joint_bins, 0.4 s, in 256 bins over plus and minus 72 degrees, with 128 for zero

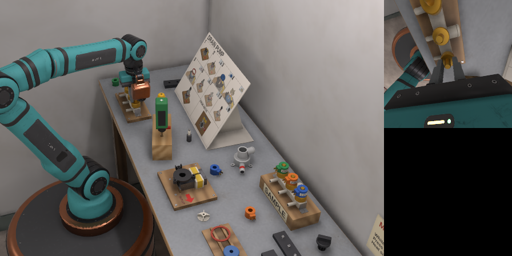R joints -1 -31 133 0 78 119, 337 3 79, 0 0 -100, 88 -47 0, 22. Camera -685 -1194 1112, 60 53 -60, 67 -74 2

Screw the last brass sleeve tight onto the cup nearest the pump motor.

128 128 128 128 128 88 0
